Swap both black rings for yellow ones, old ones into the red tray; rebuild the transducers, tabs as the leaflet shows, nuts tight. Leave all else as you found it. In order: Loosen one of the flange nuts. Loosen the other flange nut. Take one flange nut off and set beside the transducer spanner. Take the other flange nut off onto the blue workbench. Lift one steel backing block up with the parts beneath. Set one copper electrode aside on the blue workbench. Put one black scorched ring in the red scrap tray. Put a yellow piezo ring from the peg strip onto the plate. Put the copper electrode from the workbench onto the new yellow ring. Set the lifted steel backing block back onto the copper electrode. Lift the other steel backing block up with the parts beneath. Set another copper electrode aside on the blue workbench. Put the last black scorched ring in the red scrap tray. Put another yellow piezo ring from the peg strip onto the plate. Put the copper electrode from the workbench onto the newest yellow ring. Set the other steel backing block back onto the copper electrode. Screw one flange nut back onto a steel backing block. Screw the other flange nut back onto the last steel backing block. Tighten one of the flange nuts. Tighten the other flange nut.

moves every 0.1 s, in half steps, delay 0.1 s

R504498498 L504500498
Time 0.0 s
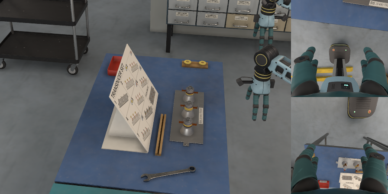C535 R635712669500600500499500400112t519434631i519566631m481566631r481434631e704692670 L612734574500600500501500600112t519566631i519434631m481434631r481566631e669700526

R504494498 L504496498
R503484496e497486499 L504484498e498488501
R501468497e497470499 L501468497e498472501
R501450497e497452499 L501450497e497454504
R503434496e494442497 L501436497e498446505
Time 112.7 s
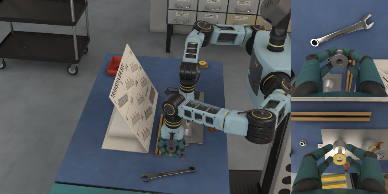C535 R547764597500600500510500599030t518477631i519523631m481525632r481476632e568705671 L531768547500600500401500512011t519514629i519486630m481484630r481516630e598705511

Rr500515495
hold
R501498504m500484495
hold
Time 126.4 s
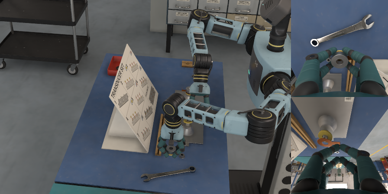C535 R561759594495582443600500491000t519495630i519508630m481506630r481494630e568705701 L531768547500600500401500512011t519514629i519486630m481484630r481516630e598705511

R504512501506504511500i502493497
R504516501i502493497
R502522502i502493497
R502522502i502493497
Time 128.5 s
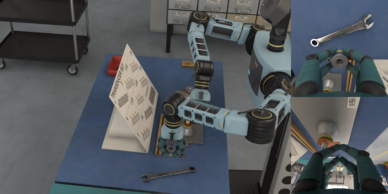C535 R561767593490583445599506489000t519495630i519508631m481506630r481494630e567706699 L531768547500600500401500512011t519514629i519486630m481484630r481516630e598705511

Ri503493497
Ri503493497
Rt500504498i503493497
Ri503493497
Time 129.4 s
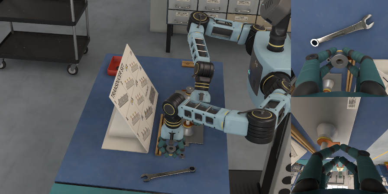C535 R561769593490583445599506489000t518493630i519509631m481508630r481493631e567706698 L531768547500600500401500512011t519514629i519486630m481484630r481516630e598705511

Rt500486500i500512500m500511500r500488500 L509452521
R505496503t500488500i500509500 L517442540500498500500
R503484504 L529446566
R503466504m500504500 L539456591500496500500e483472517
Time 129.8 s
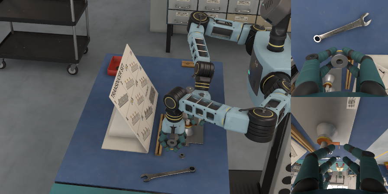C535 R561768593490583445599506489021t518481630i519518631m481517630r481483631e567706698 L532762551500600500401500511011t519514629i519486630m481484630r481516630e598704511

R502444502t501500501m500502501 L547472612500496500500e474470525
R503428508r500499501 L552484621500494500500e468470529
R504426540506500499500 L553492627e461470537
R505434578512500498500 L555498627502494498500
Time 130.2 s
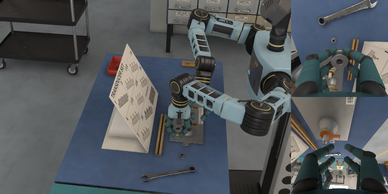C535 R561760594489583445599506489023t519480631i519520631m481520631r481480631e568703699 L539758567499600500400499509011t519514629i519486630m481484630r481516630e595700514

R508454620518500497500 L556500629502494498500
R508474649521500494500 L555502627502494498500
R509488665523500494500e556488621 L549510616
R510494673525502494500e566496621 L542518598502496500500
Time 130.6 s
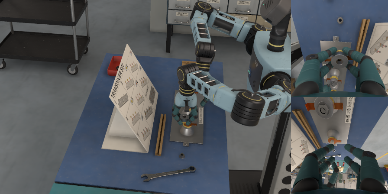C535 R562753611490587452599505489023t519480631i519520631m481520631r481480631e572699711 L547758585500600499400500506011t519514629i519486630m481484630r481516630e589696521

R510496675525502494500e576502619 L532530572
R510498675527502494500e584510614 L522534547
R510498673527500494500e588518605 L512526524
R510498673527500494500e595520596 L508516511
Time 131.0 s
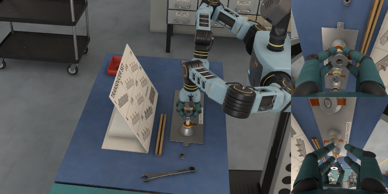C535 R563753637492593463599504489023t519480631i519520631m481520631r481480632e583699730 L551762596500600500400500504011t519514629i519487630m481484630r481516630e583694527

R510498673527500492500e599524587
R510498675527502492500
R510498675527502492500
R510498675529502493500
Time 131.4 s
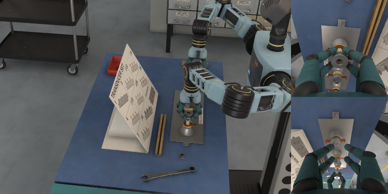C535 R564753664495597475599502489023t519480631i519520631m481520631r481480632e598703744 L552763597500600500400500504011t519514629i519487630m481484630r481516630e582695528

R510498673529502493500
R512498672529502493500
R511500664527502494500
R511500652525500494500
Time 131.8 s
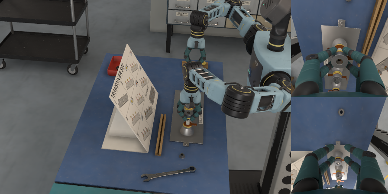C535 R565752690497599488599501488023t519480631i519520631m481520631r481480632e614709753 L552763597500600500400500504011t519514629i519487630m481484630r481516630e582695528

R510500626521500494500
R508498598517500495500
R506498562
hold
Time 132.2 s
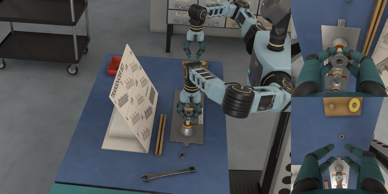C535 R566752709500600497599500488023t519480631i519520631m481520631r481480632e625713755 L552763597500600500400500504011t519514629i519487630m481484630r481516630e582695528

hold
hold
hold
R502500500
hold
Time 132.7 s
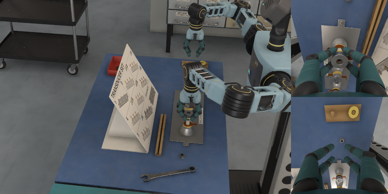C535 R566752712501600500599499488023t519480631i519520631m481520631r481480632e627714756 L552763597500600500400500504011t519514629i519487630m481484630r481516630e582695528

hold
R502500498
R501500496 L502498498
hold
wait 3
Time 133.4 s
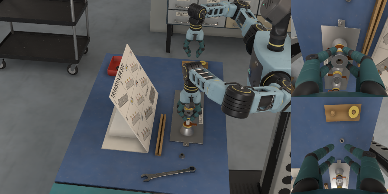C535 R566752712501600500599499488023t519480631i519520631m481520631r481480632e626714756 L552763597500600500400500504011t519514629i519487630m481484630r481516630e582695528

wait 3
L502508498
L502518498
L502526498
L502530500
L502530500
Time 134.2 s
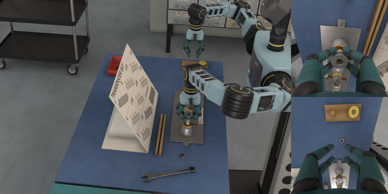C535 R566752712501600500599499488023t519480631i519520631m481520631r481480632e626714756 L552766597500600500400500504011t519514629i519487630m481484630r481516630e581695528

L502530500
L502530500
L504528497
L502522498
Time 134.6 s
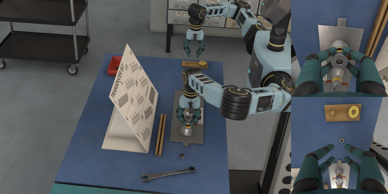C535 R566752712501600500599499488023t519480631i519520631m481520631r481480632e626714756 L552771597500600500400500504011t519514629i519487630m481484630r481516630e580697529

hold
hold
hold
hold
Lt499496499i500507497m500509497
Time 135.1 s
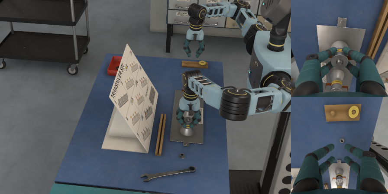C535 R566752712501600500599499488023t519480631i519520631m481520631r481480632e626714756 L552773597500600500400500504011t519514629i519487629m481484630r481516630e580698529

Lt499500500i500503499m500505498r500495498
Lt499507501i500494501m500496500r500504500
Lt499511502i500488502m500491501r500509501
Lt499511501i500487502m500490501r500510501
Lt500507501i500488501m500491501r500508501
Lt500503500i500495500m500496500r500504500
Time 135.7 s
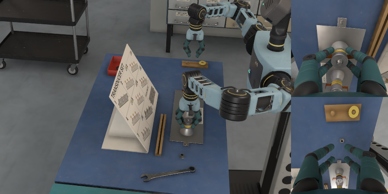C535 R566753712501600500599499488023t519480631i519520631m481520631r481480632e626714756 L552773597500600500400500504029t518524631i519478631m481478631r481523631e580698529

Li500499500m500499500r500501500
hold
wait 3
L502496500
L502484500
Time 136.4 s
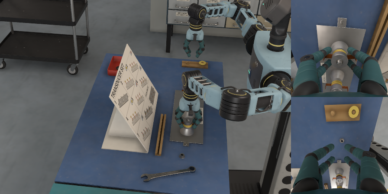C535 R566752712501600500599499488023t519480631i519520631m481520631r481480632e626714756 L552773597500600500400500504037t518526631i519474631m481474631r481526631e580698529

L502468500
L502450498
L503436504
L504424526e500462522
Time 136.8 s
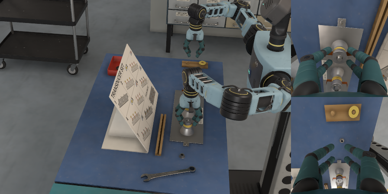C535 R566752712501600500599499488023t519480631i519520631m481520631r481480632e626714756 L552768597500600500400500504037t518527631i519474631m481474631r481526631e581697528

L508418560500502500500
L514430601500504500500
L518450635500506500500
L522470657500506500500
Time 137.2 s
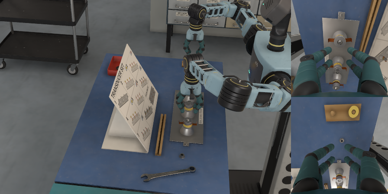C535 R566752711501600500599499488023t519480631i519520631m481520631r481480632e626714756 L553757606500600500400500505037t518527631i519474631m481474631r481526631e579691533

L524482668500506500500
L524488672502506500500
L524492672502506500500
L524502670502506502500
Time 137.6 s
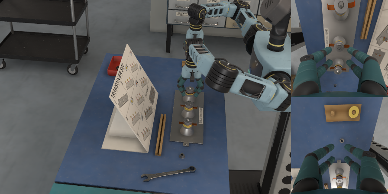C535 R566753712501600500599499488023t519480631i519520631m481520631r481480632e626714756 L555754631500600499400500509037t518527631i519474631m481474631r481526631e572688555

L522520661502506502500
L518556621e497530620
L512586573
L507592531504502501500
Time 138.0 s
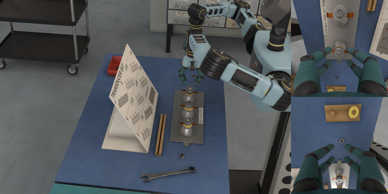C535 R566753712501600500599499488023t519480631i519520631m481520631r481480632e626714756 L558758654500600498401501511037t518527631i519474631m481474631r481526631e570690578

L504578510
L502550500
hold
L502510500
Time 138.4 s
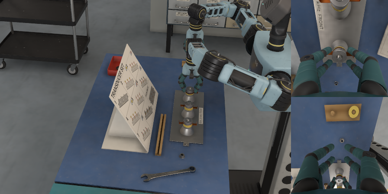C535 R566752712501600500599499488023t519480631i519520631m481520631r481480632e626714756 L559769657500600500401500512037t518527631i519474631m481474631r481526631e568695583

hold
hold
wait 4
L501500496t500489500i500511500m500511500r500489500
Lt500497499i500505499m500505499r500495499
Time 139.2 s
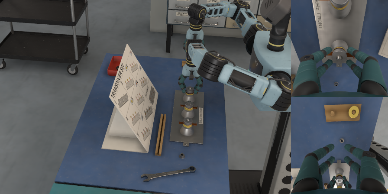C535 R566753712501600500599499488023t519480631i519520631m481520631r481480632e626714756 L559770657500600500401500512037t518527631i519474631m481474631r481526631e568696583

Lt500497500i500504500m500503500r500497500
Lt500495500i500505500m500504500r500496500
Lt500496501i500504501m500503501
Lt500495500i500505500m500504500
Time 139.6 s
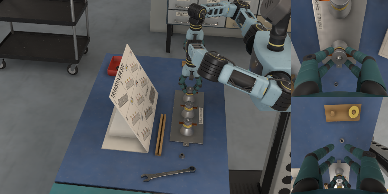C535 R566752712501600500599499488023t519480631i519520631m481520631r481480632e626714756 L559770657500600500401500512024t518520631i519480631m481480631r481520631e568696583

Lt500498499i500503499m500503499r500497499
L502498498t500493497i500510496m500510496r500490496
L504488497t500489496i500517493m500517493r500482493
R501498494 L504474497t500489495i500517492m500519492r500481492
